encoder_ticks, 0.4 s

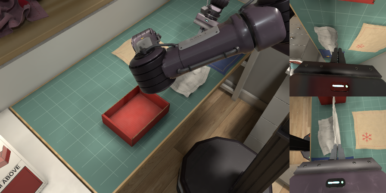R joints 51 49 -88 89 -42 6 -151, 428 -119 129, 0 56 -83, 100 1 0, 3. L joints 52 46 -89 89 -42 4 32, 429 92 132, 0 -57 -82, 100 0 0, 2. Torso joints 920. Base. Camera -25 783 979, 39 -47 -79, -74 -67 3
2625,2608,1048,3059,1569,2112,332,3,2636,2575,1038,3061,1575,2094,2414,2,920,0,0,2048

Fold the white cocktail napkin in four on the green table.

2603,2634,1045,3105,1615,2059,324,6,2626,2585,1030,3106,1599,2023,2412,0,920,0,0,2048
